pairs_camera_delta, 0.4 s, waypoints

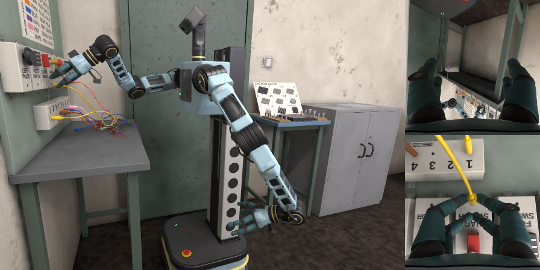R -538 -201 856, -79 61 -10, 30 23 -93, 9, tips 18 -13 130, 19 12 130, -19 6 128, -19 -5 128. L 138 324 908, -84 26 48, -39 33 -86, 112, tips 19 66 131, 19 -66 131, -19 -66 131, -19 66 131. Base. Camera 1101, 2 -97 -24

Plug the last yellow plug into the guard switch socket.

R: position x=-3 y=+0 z=-1 rotation rx=-0.1 ry=+0.0 rz=+0.3 grip=-9 thumb thumb_x=+1 thumb_y=+9 thumb_z=-4 index index_x=+0 index_y=-16 index_z=-7 middle middle_x=+0 middle_y=-10 middle_z=-5 ring ring_x=+0 ring_y=+9 ring_z=-4 | L: position x=+0 y=+0 z=+0 thumb thumb_x=+0 thumb_y=+0 thumb_z=+0 ring ring_x=+0 ring_y=+0 ring_z=+0 | base forward=+0 left=+0 turn_left=+0.0
